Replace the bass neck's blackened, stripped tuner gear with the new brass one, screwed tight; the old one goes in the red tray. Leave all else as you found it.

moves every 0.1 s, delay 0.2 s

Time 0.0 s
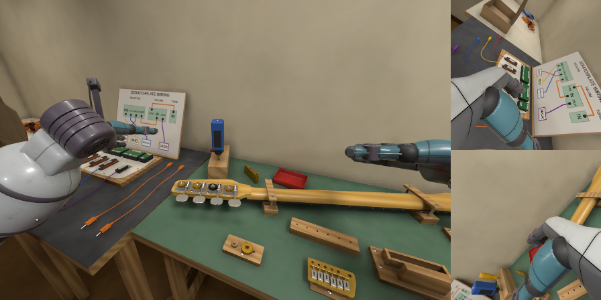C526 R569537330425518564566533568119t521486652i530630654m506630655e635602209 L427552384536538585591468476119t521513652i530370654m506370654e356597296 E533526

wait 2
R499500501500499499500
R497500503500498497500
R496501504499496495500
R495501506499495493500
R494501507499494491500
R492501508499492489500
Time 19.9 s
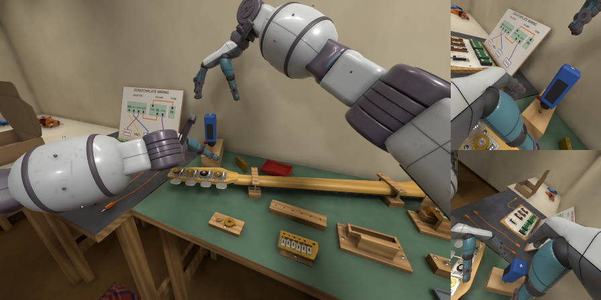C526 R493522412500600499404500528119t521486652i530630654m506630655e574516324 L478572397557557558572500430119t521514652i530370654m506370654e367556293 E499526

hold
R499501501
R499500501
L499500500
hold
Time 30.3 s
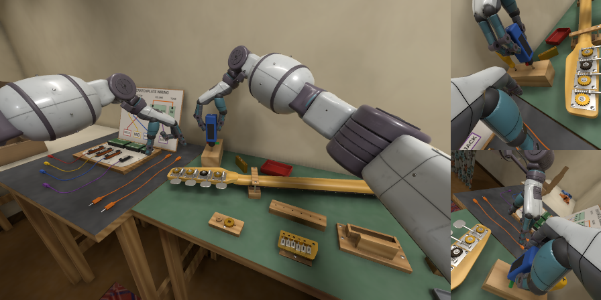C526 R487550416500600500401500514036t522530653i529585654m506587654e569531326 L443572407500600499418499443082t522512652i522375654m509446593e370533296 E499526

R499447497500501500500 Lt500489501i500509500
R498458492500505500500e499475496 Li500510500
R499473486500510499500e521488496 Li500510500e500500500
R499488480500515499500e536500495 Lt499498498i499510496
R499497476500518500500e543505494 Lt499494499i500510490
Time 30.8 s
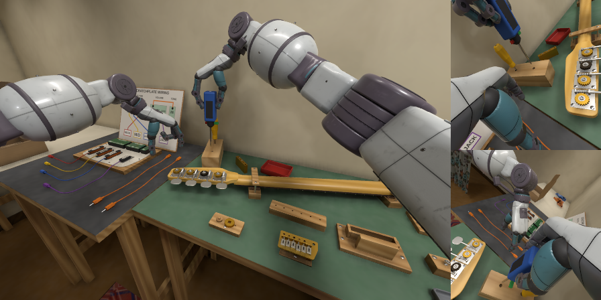C526 R486528413500600500402500521036t522530653i529585654m506587654e568519325 L443572407500600499418500443059t522498654i522391655m509446593e370533296 E499526

R498500473500518501500 Lt500491499i502510485
R497500472500519501500 Lt501491498i503509485
R496500473500519500500 Lt501491492i502508491
R497500474500519500500 Lt502490484i501509496
R497500474500519500500 Lt502490483i501510500
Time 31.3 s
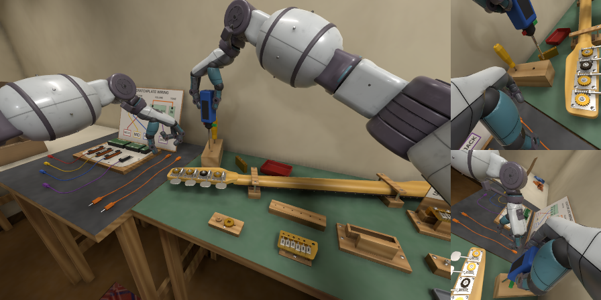C526 R485528400501600501415500553036t522530653i529585654m506587654e587520322 L443572407500600499418499443038t522486651i525409636m509446593e370533296 E499526

R498500474500519500500e519489491 Lt501491488i501510500
R497499473500518500500e516487491 Lt500491495i501510500
R497499473499518500500e512486492 Lt500491499i501505500
R497499474499519500500 Li500504500
R497500476500518500500 Lt500493500i500502500
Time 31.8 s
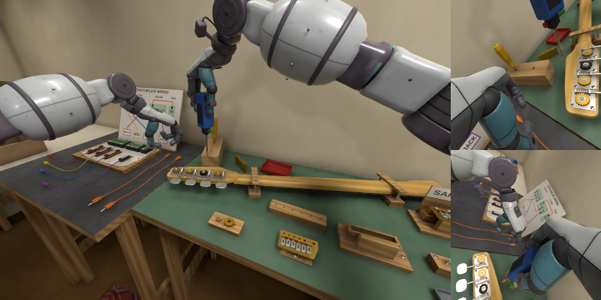C526 R483529386501600500438500579036t522530653i529585654m506587654e596514317 L443572407500600499418499443014t524470633i526424635m509446593e370533296 E499526

R498508481500514500500 Lt500492500
R499512488500509500500 Lt500500499i500502499
R500508495 Lt501496497i501507497m500500497
Lt500499500i500499500m499500500
R499499499 Lt500497501i500497501m500500501
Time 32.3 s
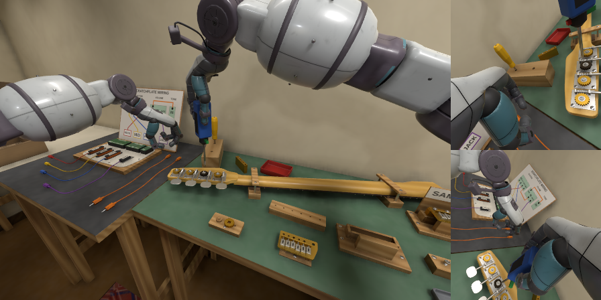C526 R483533378500600501457499590036t522530653i529585654m506587654e599513316 L443573407500600499418499443003t524461632i527430634m509446591e370533296 E499526

R499499499 Lt500501501i500497501
Lt501496498i501505498m500500498
Lt500498500i499500500m500500501
L501500500i499498501m500500501
hold
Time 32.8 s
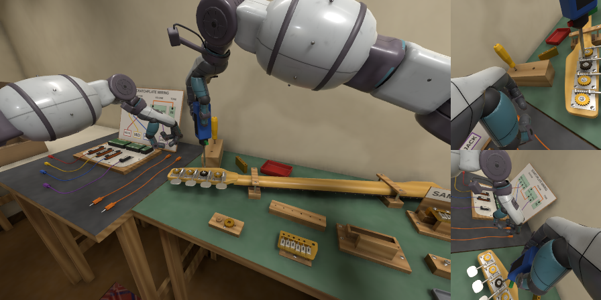C526 R482533378500600500457500590036t522530653i529585654m506587654e599513316 L443573407500600499418499443001t525458632i527429634m509446592e370533296 E499526

hold
hold
R498503498
R495507497
R496508498
R498507499
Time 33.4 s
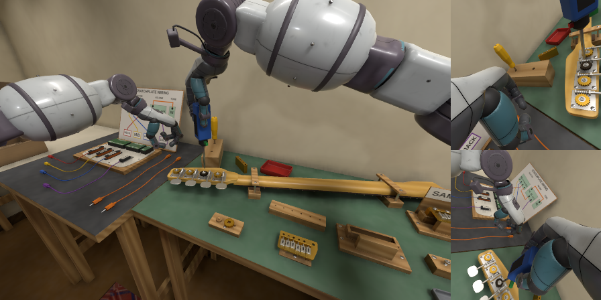C526 R481534377500600500456500590036t522530653i529585654m506587654e598514316 L443573407500600499418499443002t524458633i527426635m509446593e370533296 E499526

R500506500
R501505500
hold
hold
R500503500
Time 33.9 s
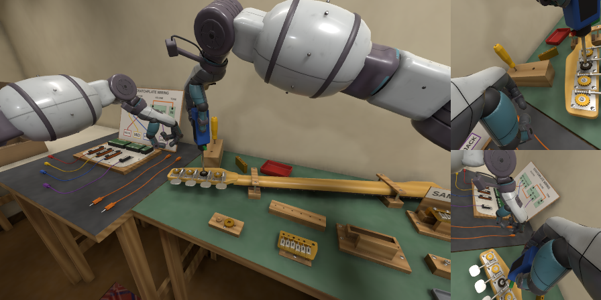C526 R481537377500600501456499590036t522529653i529585654m506587654e599515317 L443573407500600499418500443002t524458633i527426635m509446593e370533296 E499526

hold
L500500500
R500505500
R500507500
hold
hold
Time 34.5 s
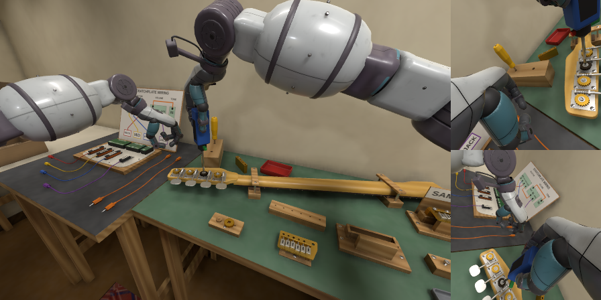C526 R481537377500600501457499590036t522529653i529585654m505587654e599516317 L443573407500600500418500443002t524458633i527426635m509446593e370533297 E499526

R500506501499500499500
hold
hold
Rt501530491m501490497
R500506501
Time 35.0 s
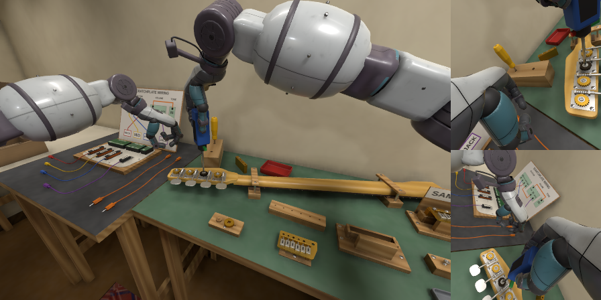C526 R481537377500600501457500590036t522529653i529585654m505587654e598515317 L443573407500600499418500443002t524458633i527426635m509446593e370533297 E499526

hold
R500506501
hold
hold
hold
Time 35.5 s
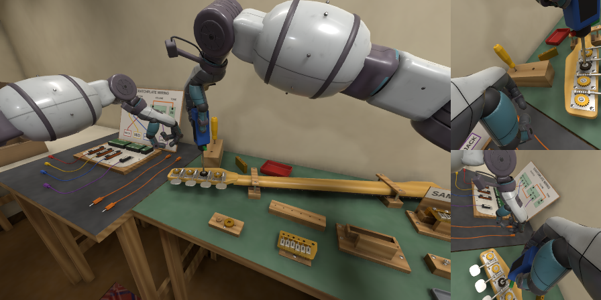C526 R481537377500600501457499590036t521530653i529585654m506587654e598515317 L443573407500600500418500443002t524458633i527426635m509446593e370533297 E499526

R500506501
hold
hold
hold
R500506501
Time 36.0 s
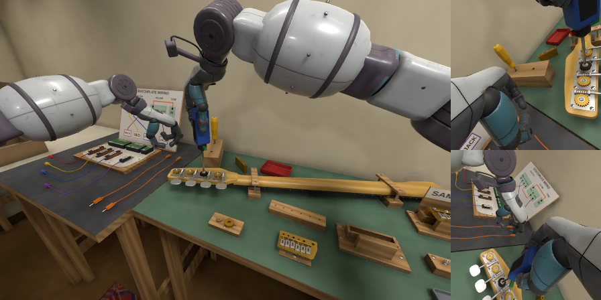C526 R481537377500600501457499590036t521530653i529585654m506587654e598515317 L443573407500600500418500443002t524458633i527426635m509446593e370533297 E499526

hold
hold
hold
hold
R500506501
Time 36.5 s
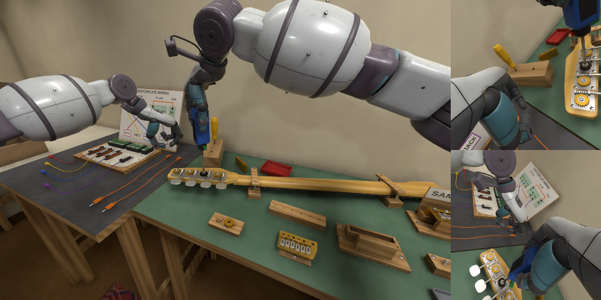C526 R481537377500600501457499590036t521530653i529585654m506587654e598515317 L443573407500600500418500443002t524458633i527426635m509446593e370533297 E499526

hold
hold
hold
hold
hold
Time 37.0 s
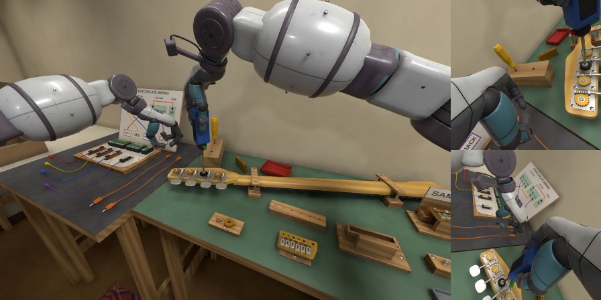C526 R481537377500600501457499590036t521530653i529585654m506587654e598515317 L443573407500600500418500443002t524458633i527426635m509446593e370533297 E499526

hold
hold
hold
hold
hold
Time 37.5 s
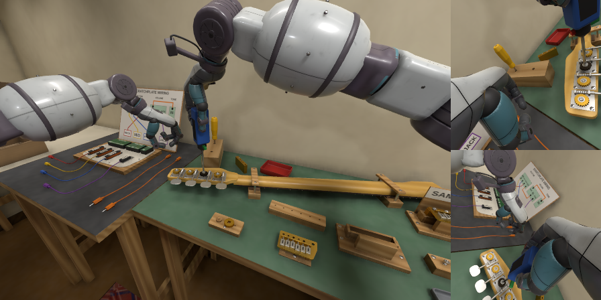C526 R481537377500600501457499590036t521530653i529585654m506587654e598515317 L443573407500600500418500443002t524458633i527426635m509446593e370533297 E499526

hold
hold
hold
hold
hold
